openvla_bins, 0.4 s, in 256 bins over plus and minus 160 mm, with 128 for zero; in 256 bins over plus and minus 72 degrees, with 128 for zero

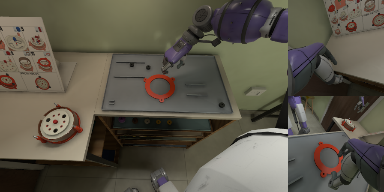R 125 -112 600, -2 50 87, -87 42 -26, 31, tips 16 15 107, 16 78 108, 6 44 74, -10 40 66. L -568 170 365, 0 51 86, 64 66 -39, 22, tips 15 -21 124, 15 -72 125, 6 -43 74, -10 -40 66. Base. Head -29 60. Camera 534, 0 -51 -86

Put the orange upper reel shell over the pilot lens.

132 138 146 128 127 126 82 128 128 128 128 128 128 128 128 128 128 128 128 128 128 128 128 128 128 57 128 128 128 128 128 128 128 128 128 128 128 128 128 128 128 128 128
